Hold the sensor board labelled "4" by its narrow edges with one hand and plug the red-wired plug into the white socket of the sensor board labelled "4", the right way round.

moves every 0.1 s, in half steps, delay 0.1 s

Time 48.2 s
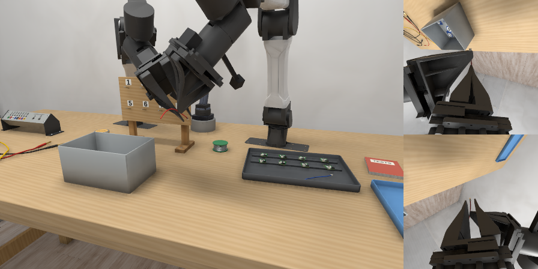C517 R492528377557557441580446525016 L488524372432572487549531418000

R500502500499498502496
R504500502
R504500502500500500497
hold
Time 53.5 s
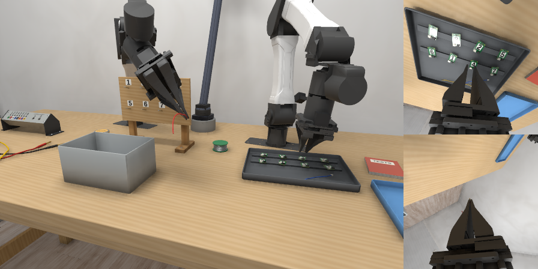C517 R492528377557557441580446525002 L567559402494600498598506482013

L511540509510500482500
L508540506509502484500
L506538502507502488500
L501530503
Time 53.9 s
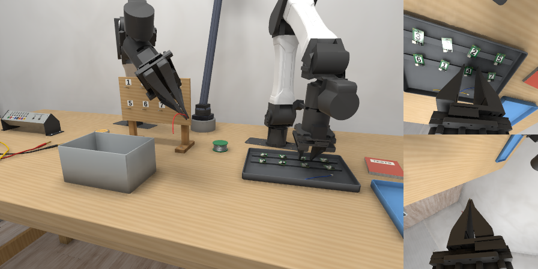C517 R492528377557557441580446525002 L570566403504600503598496480026

L499520502
hold
hold
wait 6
L497504501502498496500
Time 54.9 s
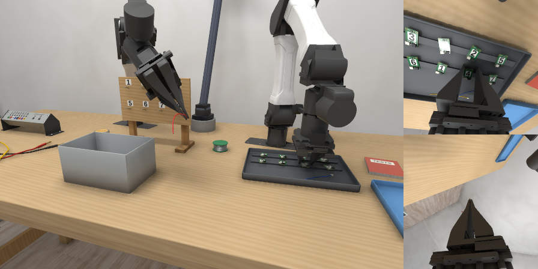C517 R492528377557557441580446525002 L570568403505600503598496480026

L494502499500498496500
hold
L494502498
hold
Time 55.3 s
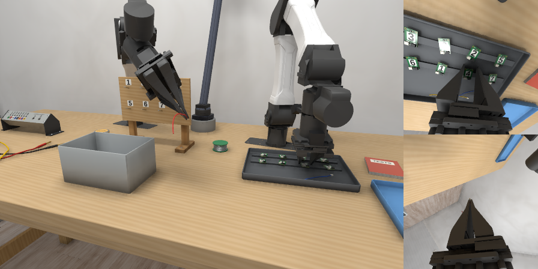C517 R492528377557557441580446525002 L569568403507600504598494481026

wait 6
L496502498500498500474
hold
hold
hold
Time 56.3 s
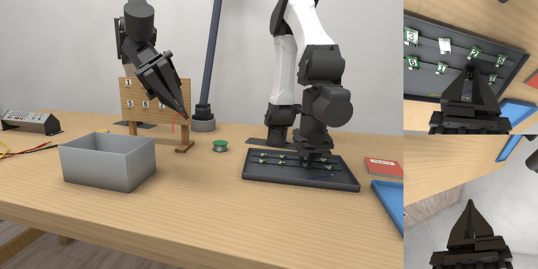C517 R492528377557557441580446525002 L569568403507600504598493481017

L496494498
L496476498
R500498500501504498500 L485454494498504504500
R500496500503512493500 L466436483493512510500
R500492500508522486500 L439434476491522520500
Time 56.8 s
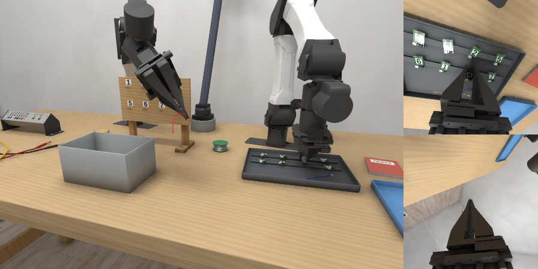C517 R492528377557557441580445524002 L568563404506600505598495479017

R497482503511530481500 L411444475493532532500
R499468502508534477500 L391454475497538538500
R500460500505536474500 L381454473498542540500
R501458498503536473500 L380454470498544540500
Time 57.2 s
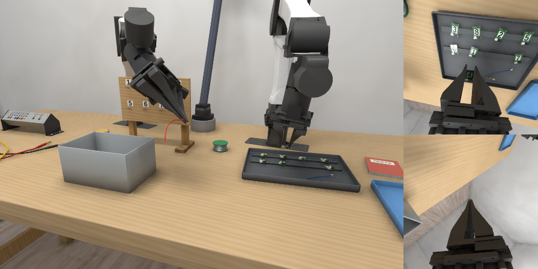C517 R491530377551557436575434502002 L550553399485599502590514460017

R500464500505534474500 L381456473500544541500
R499472502504528476500 L381458477501546542500
R501480503504522480500 L381460477501546542500
R501484503502516486500 L385460479501544542500
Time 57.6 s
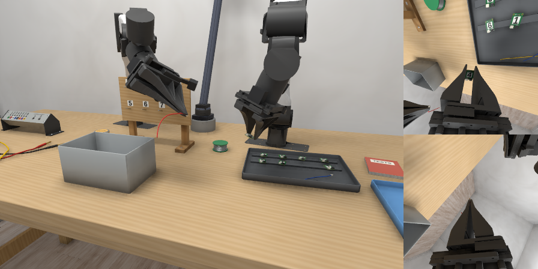C517 R491526376546552428562423484002 L527545393460591509568536436017

R501482503 L389462480503540538500
L398462480504534532500
L414466476503524523500
L435472474503514512500
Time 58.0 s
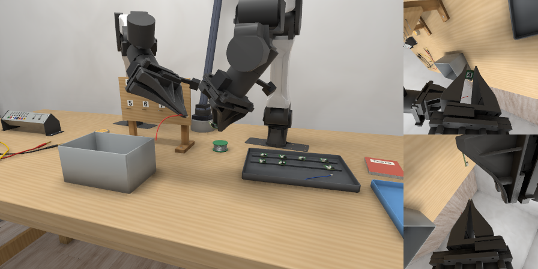C517 R491527376544552427558422479002 L506538388443579521540550423017

L453476478505506504500
L467484486
hold
L490498502
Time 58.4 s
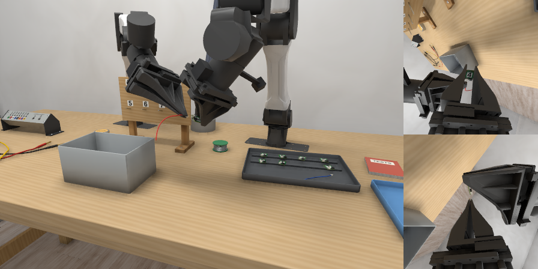C517 R491527376544552427559422479002 L498534384441577523536551422017

hold
hold
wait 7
R511490500498508499500 L502504494496508500500
R519502502503514499500 L509508489487514499500
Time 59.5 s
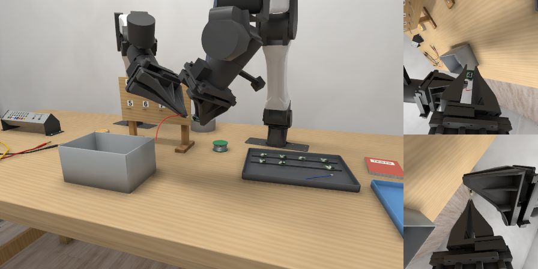C517 R491527376544553427558422479002 L498533384441577523535551421017

R517502501 L508508491488512497500
R508502501501506498500
hold
R502502501500502500500
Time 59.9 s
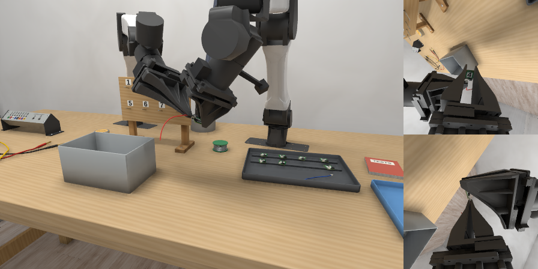C517 R493528376540553425557422475002 L499534382442579522531546417017

R502502501 L501502498
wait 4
R504502502499500502500 L501502498497506501500
R507502505499496502500 L502502496495510502500
R508500506 L499502497495508502500
R510500507499496502500
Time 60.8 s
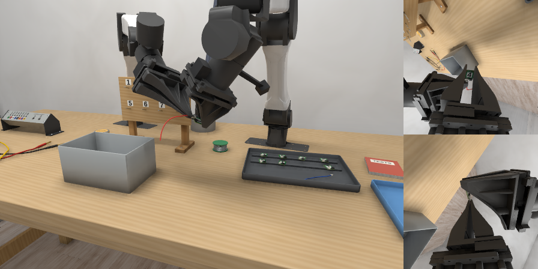C517 R493528377540553426557422475002 L500535382442579522528545415017

R511502509 L497500497499502502500
R510506511502496501500 L495498496498502504500
R516512518504494500500 L489496491496502505500
R524520526509490500500 L481492488494502508500
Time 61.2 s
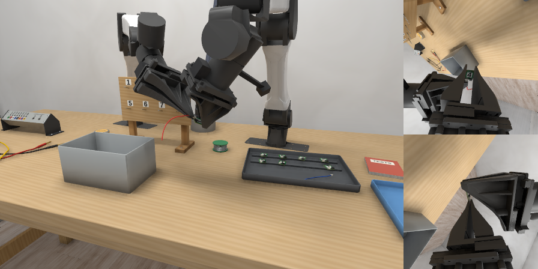C517 R494528377541553426558422476002 L500535382442579522527544414017

R529526534513488499500 L477488482490500513500
R536532542516484498500 L471484477488500517500
R536532544 L472484475
R536532544516484498500
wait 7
R553560573530476500500 L455468463480504526500
R571588607544466499500 L437452449471506537500
R591618653561454500500 L416430431458508552500
R611650703579440499500 L394404413447510567500
R628672749598428499500 L372374399435514581500
R637684777608422497500 L361356392427518588500
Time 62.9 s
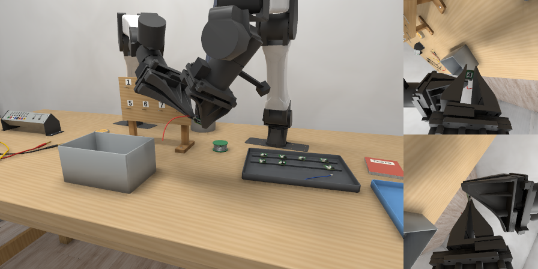C517 R496529379543555428558423476002 L499534382441578521527543414017

R619662730592434498500 L380380405437516575500
R594630667570450500500 L407416423451510557500
R568594610548464501500 L434446445467506540500
R540554559526480500500 L462472466481504524500
R510514517509494500500 L488490488494502508500
R483480484496506500500 L509502508504500495500
R478472480491508500500 L512504512507500494500
R483474484
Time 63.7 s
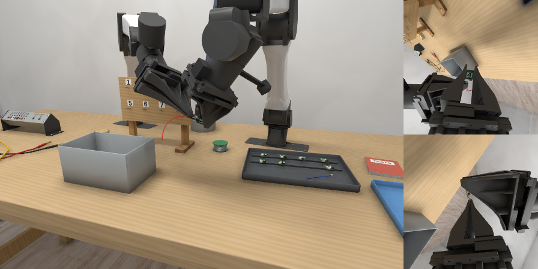C517 R493528376539553425558422476002 L501535383445580523529545415017

R490476489 L499502502
hold
hold
R494482493
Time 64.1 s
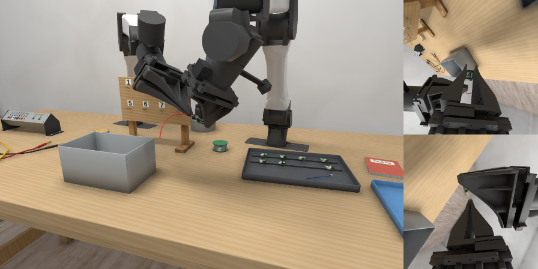C517 R493527375539552424558422476002 L501535383445580523529545415017

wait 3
R489490491496502505500 L489498491498498506500
R484496491494504508500 L479494482495496511500
R486498492 L482494481
L489494491498498506500
L494496493
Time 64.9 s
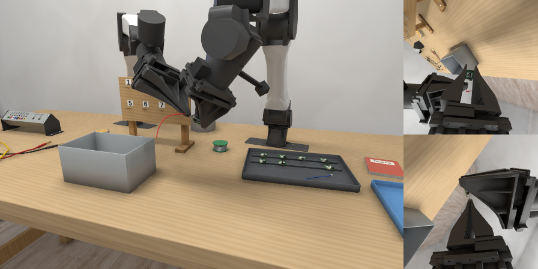C517 R491527375536552423560423476002 L499534381441578521528544415017

R493498497
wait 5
R491500496498502504500 L491496490498498506500
R488500493498504506500 L489496484495500507500
L488496486
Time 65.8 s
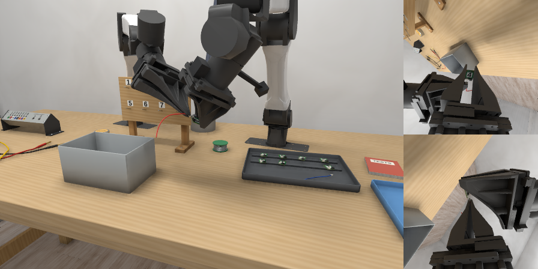C517 R491527375536552423560424476002 L498534381440578520528544414017

hold
L495498491498498504500
hold
hold
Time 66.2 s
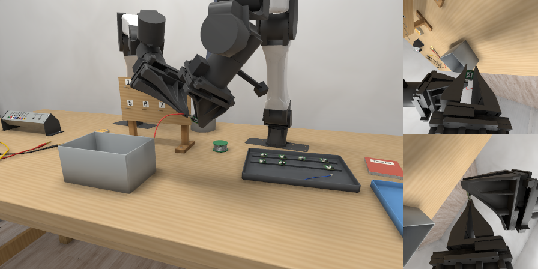C517 R491527374535552422561424476002 L498534380440577519527543414017

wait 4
R499498497501502498500 L500502500502500501500
R504498500502502496500 L502502501503500499500
R504498500502502496500
R504500502
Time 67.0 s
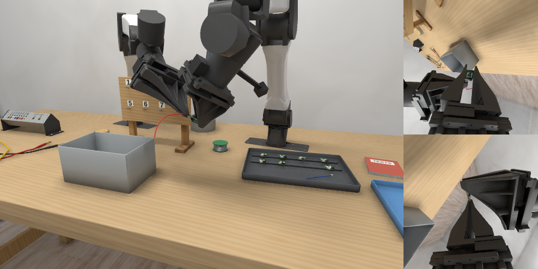C517 R492527375535552422559423475002 L498534380440577519527543414017

R506502502501500498500 L499500497
R508508508503498499500 L495500496499500502500
R513516514506494501500 L491496490496500505500
R519526521511490500500 L486492483494500508500
R524534530513488499500 L480488481493500512500
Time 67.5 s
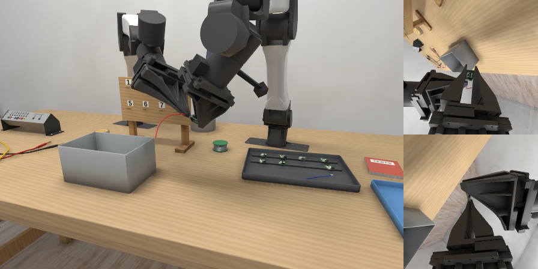C517 R492527375536553423559423476002 L497534380439577519527542413017

R529542539517486501500 L475484478489502515500
R531544539 L475484476
hold
L476484474489500515500
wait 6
R553582579535470504500 L453460458479500528500
R577622625553456508500 L431436438468502543500
R600660683577442507500 L408404415452506560500
R621694744602428507500 L381368396436512577500
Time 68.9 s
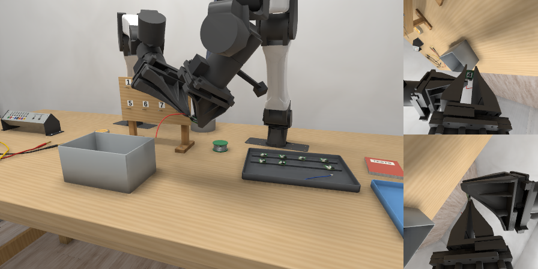C517 R493528376537553424561424477002 L497533380439577519527543414017

R637722803625416504500 L362332380420518594500
R647746851643408503500 L346302368406522606500
R646746853644410504500 L348302369
R640740833636414502500 L356316375410522598500
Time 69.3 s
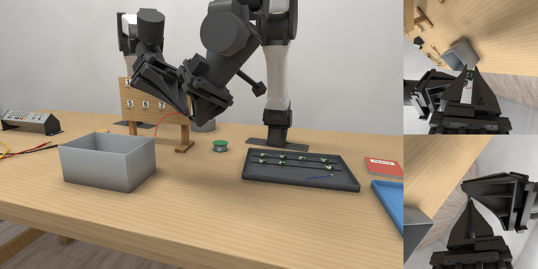C517 R494528377539555426562425477002 L495532379436575518527544414017

R623714769614428503500 L378354389426516581500
R602680699587442505500 L404396409443510562500
R577640635563458505500 L430430430459506545500
R550598581540474504500 L456460451473502527500
R530568546527484503500 L473478467484500517500
R516546522516490503500 L485490480492500509500
R515542520514492504500 L486492483492500508500
R515542520
hold
L488490482
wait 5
R497514497502500501500 L502502496501498498500
R480490476493508501500 L514510508507498490500
R481486474491508500500 L517512512509498489500
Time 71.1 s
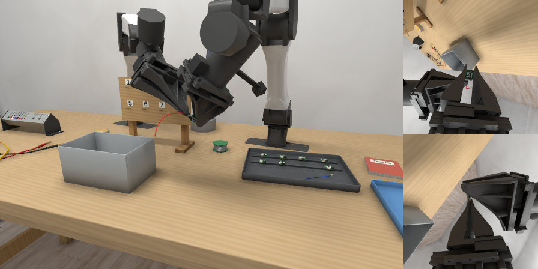C517 R491526374535552422561424477002 L497533380439577519529544415017

hold
R491494485
R493494486496502500500
hold
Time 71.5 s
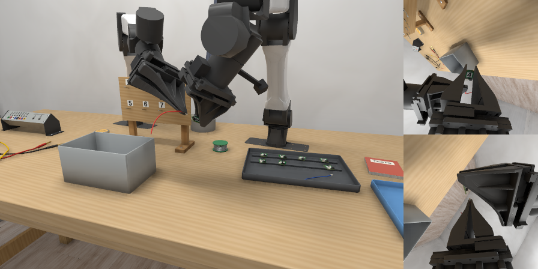C517 R490525373533551421561424477002 L499534381441578521530545416017

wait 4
R493498491497502503500 L495504491499500502500
R491500492496502505500 L488500486495502507500
R491504492498500506500 L485498480492502509500
R490506493498500506500 L482496477491502511500
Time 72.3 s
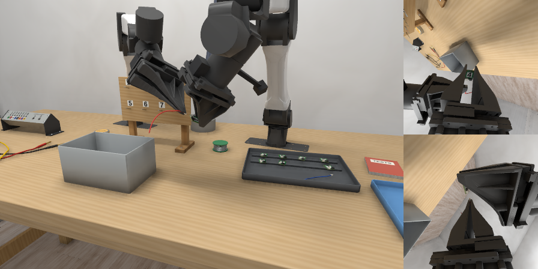C517 R489525373533550420562425478002 L498533380440577520529544415017

L486496483492502509500
hold
hold
hold
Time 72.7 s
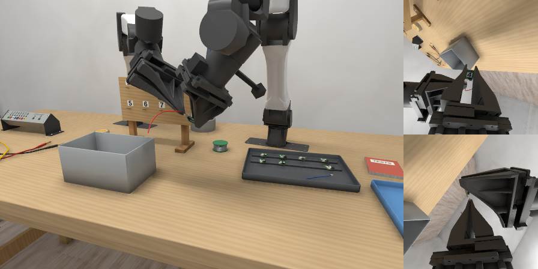C517 R489525372532550420563425478002 L496533378437576517527542413017

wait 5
L494498493496504505500
R493502495499504502500 L491498492495506507500
L491496492495504507500
R492504494499502502500
hold
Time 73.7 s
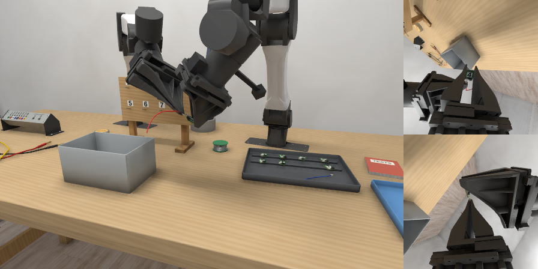C517 R489525372531550420563426478002 L495533378436575517525542413017

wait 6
R502504501498496506500 L497498497499502502500
R506504502497494507500 L499498497500500500500
R506504502498494506500 L499498497
R511502505
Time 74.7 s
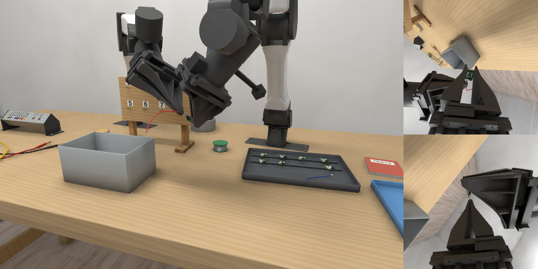C517 R489526373532550420565427480002 L495533378436575518525541412017

R515504506499496502500 L497498497499500502500
R516510509502494501500 L493496495498500504500
R515518515506492501500 L489492491495502507500
R519526521511492500500 L485488485493502510500
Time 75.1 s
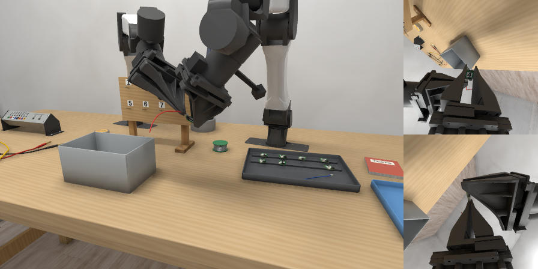C517 R490526373533551420566427481002 L495533378436575517524541412017

R526536531515488500500 L480482481490502513500
R534544538517486501500 L474478480487502516500
R534546538519486502500 L475478476
R534546538 L475478476
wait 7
R559594584540472502500 L451450457478502532500
R584640632563458505500 L426420440467502547500
R606684698591444507500 L400382424451508564500
R626726768618430505500 L380342405431516584500
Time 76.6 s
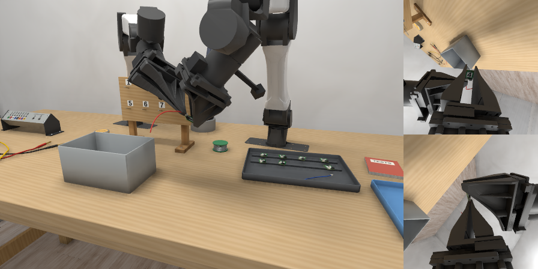C517 R491527375534553422567428481002 L494532378435574517525543413017

R638758832642418505500 L362300390413524600500
R644780887661408504500 L349264385399530613500
R642780888663408505500 L349264385
R638766862653414505500 L355278387404528607500
R621736794627426505500 L374322398420520590500
R603700716596442504500 L398370413439512570500
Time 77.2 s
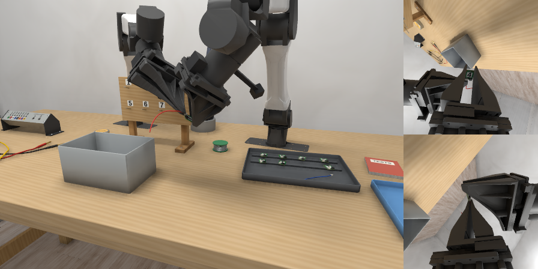C517 R492528376536554424567428480002 L494531378434573517525543413017

R582656649567456505500 L425412433456508551500
R559610591544472504500 L448446454472504534500
R541576557529482504500 L466466468484500521500
R527550533518488503500 L480482481492500514500
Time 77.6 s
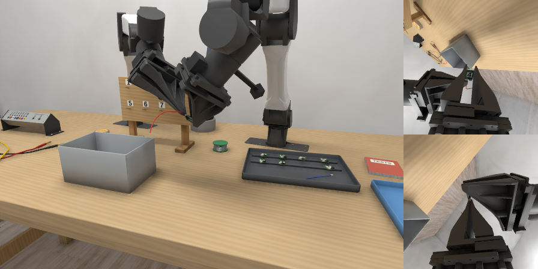C517 R491526374534552421566427481002 L495532378435574517526543413017

R517532521513492501500 L486488487496498509500
R512520512508494501500 L491492492498498506500
R512518512506494501500 L492494494
hold
L492494492500498504500
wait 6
R509512508504496500500 L495496496501498503500
R506506502502498501500 L496498498502498501500
R504504502500498500500 L498500499
R501500498498500499500 L503502499504496500500
R499496497 L503504503505498498500
R500494496496500500500 L505504504
R499492493496502500500 L507504505506498496500
R495490491 L507506505
R497488492494502499500 L508506506507496494500
R495486491
R495486491494504499500 L508508506
R493486491 L510508507
hold
hold
hold
R493484491
hold
hold
hold
hold
hold
R493484491492504499522
hold
hold
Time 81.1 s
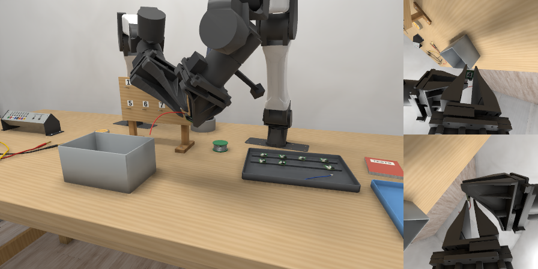C517 R489525373532550419566427481022 L495533378436575517527543414017

hold
R492482499
R489476510
R480464526
